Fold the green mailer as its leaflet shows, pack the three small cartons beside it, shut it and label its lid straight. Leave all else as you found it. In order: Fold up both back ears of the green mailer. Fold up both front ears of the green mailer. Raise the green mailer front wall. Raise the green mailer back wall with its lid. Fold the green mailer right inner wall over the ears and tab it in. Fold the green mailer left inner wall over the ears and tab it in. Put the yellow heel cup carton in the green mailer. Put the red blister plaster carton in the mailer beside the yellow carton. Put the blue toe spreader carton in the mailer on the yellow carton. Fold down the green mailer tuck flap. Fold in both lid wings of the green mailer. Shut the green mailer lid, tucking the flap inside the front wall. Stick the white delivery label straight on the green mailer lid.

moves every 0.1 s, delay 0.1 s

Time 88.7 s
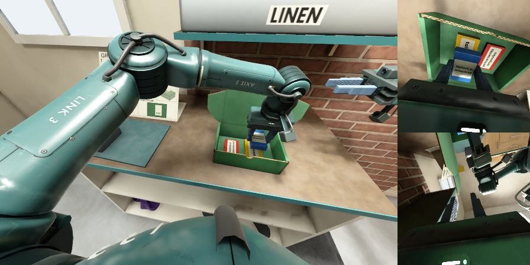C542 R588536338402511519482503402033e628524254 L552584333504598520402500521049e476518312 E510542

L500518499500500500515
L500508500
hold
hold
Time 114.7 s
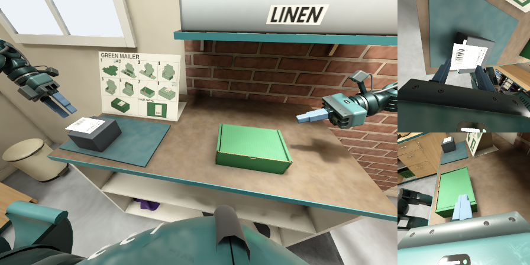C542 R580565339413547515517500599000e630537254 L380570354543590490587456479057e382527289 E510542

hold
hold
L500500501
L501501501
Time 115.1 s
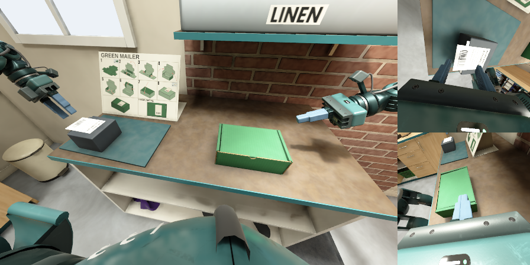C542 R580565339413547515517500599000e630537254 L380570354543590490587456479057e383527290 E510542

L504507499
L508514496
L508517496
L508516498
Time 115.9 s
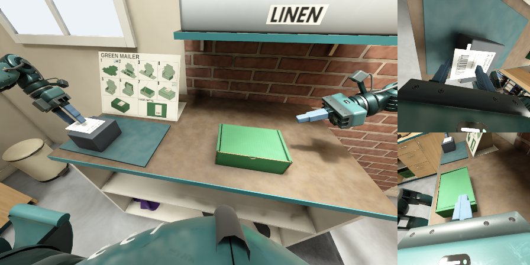C542 R579565339413547515517500599000e630537254 L384580353542590490587456478057e380530286 E510542

L499491501
L498492501500500500484
L500491500
L500490500500500500489
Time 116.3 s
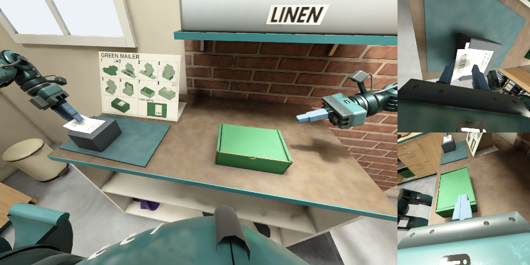C542 R579565339413547515517500599000e629537254 L384576353542590490587457478040e380529286 E510542

L500491500
L501493500500500500487
L502495500
L503498499500500500492
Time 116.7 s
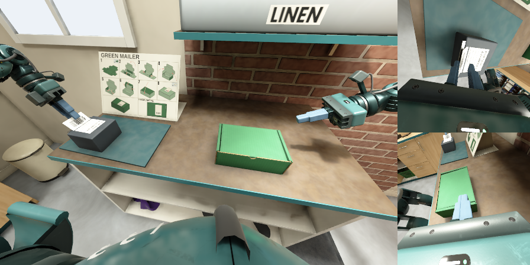C542 R579565339413547515517500599000e630537254 L384573353542590490587457478019e380529286 E510542

L503500499
L503501499
hold
hold
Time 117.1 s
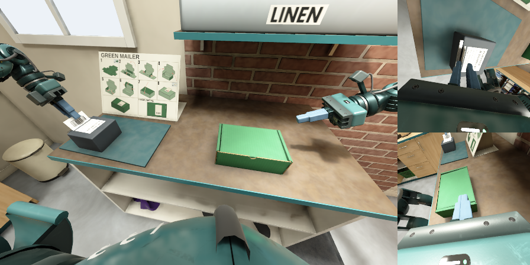C542 R579565339413547515517500599000e630537254 L386573353542590490588457479013e379529285 E510542

hold
L497502501500500500496
L495503501
L496502501499500500497
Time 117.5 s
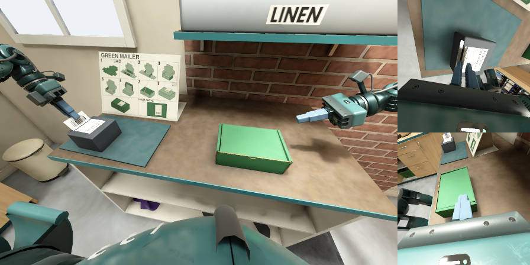C542 R579565339413547515517500599000e630537254 L384574353542590490588457479008e380529286 E510542

Le502497502
L500500500500500500497
L500500500
hold
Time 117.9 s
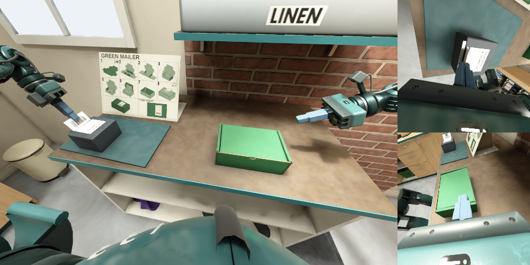C542 R580565339413547515517500599000e630537254 L384574353542590490588457479000e380528286 E510542

hold
L506489499
L513477497
L524466495
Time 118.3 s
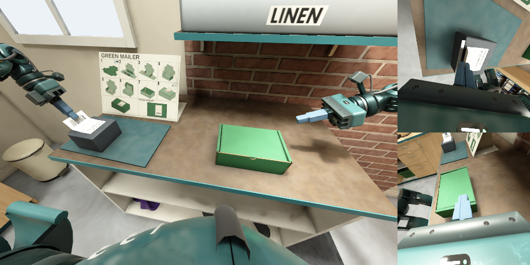C542 R580565339413547515517500599000e630537254 L386570353542590490588457479000e380527285 E510542

L531463493
L539461492499498501500
L547463491498495503500e500486493
L555472492497490507500
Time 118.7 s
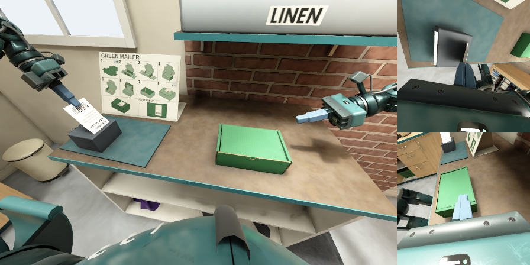C542 R580565339413547515517500599000e630537254 L399556350541591490589458481000e379525283 E510542

L562483494496485511500
L565490495495481513500
L565493495495480514500
L565495496496479513500
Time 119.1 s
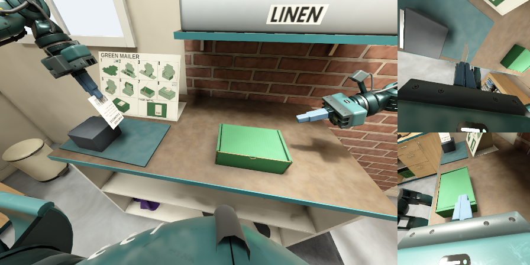C542 R579565339413547515517500599000e630537254 L428548347525597493597475507000e383516286 E510542

L566496496498479512500e528471520
L566497496501478511500e533469520
L566497496503478510500e537470520
L566499497504478508500e543472520
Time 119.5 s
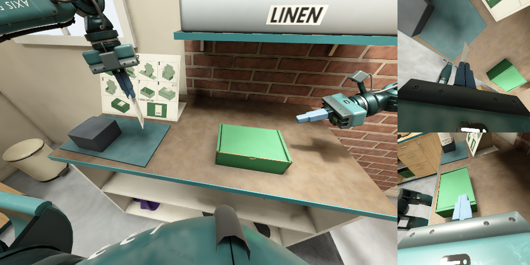C542 R579565339413547515517500599000e629537254 L452547345512599497594490533000e393507292 E510542

L567499497505478507500e549472518
L567500497506478505500e553474516
L567500497507479503500e555477512
L567501497508479501500e557480509
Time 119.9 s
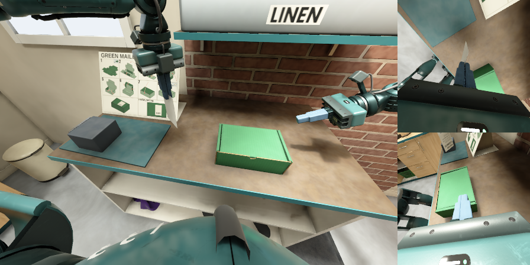C542 R579565339413547515517500599000e630537254 L484547343501600508578494562000e419492301 E510542

L568501497508479499500e559484505
L568501497508479497500
L567502498508480496500
L567502498508480494500
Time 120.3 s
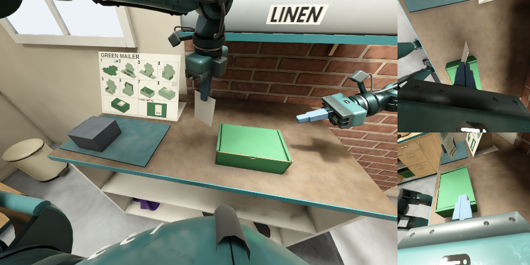C542 R579565339413547515517500599000e629537254 L509547342499598518559486580000e438488302 E510542

L568503497507481493500
L567504497507481491500
L565505497507482490500
L556503498506485491500
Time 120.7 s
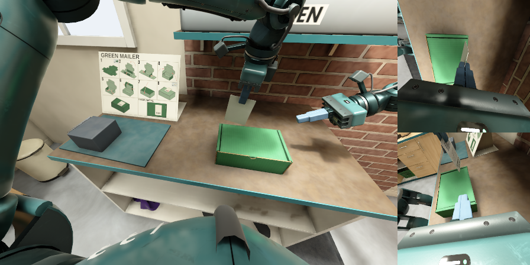C542 R579565339413547515517500599000e629537254 L540549340503596529530471591000e468489299 E510542

L545502498505488493500
L525501500503493495500
hold
hold
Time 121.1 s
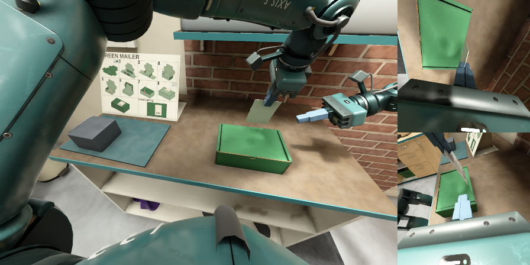C542 R579565339413547515517500599000e629537254 L553550340506594534517466592000e479492296 E510542

hold
hold
hold
L502511500
L503521499
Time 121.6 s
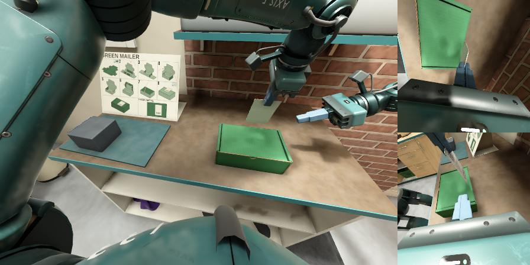C542 R580565339413547515517500599000e630537254 L552550340506594534517466592000e479492297 E510542

L503523499
L501518499
L499512495499500500500
L497507490498501500500
